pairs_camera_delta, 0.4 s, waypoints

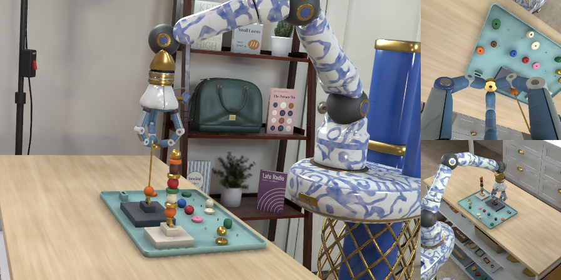R -131 14 1317, -10 98 18, 34 21 -92, 19, tips 0 -19 132, 15 9 132, -15 8 133. Camera 406, 9 -98 -18

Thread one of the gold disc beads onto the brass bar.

position x=+6 y=-47 z=-63 rotation rx=-1.7 ry=+16.6 rz=+3.0 grip=-15 thumb thumb_x=+0 thumb_y=+6 thumb_z=-4 index index_x=-8 index_y=-5 index_z=-6 middle middle_x=+9 middle_y=-4 middle_z=-5
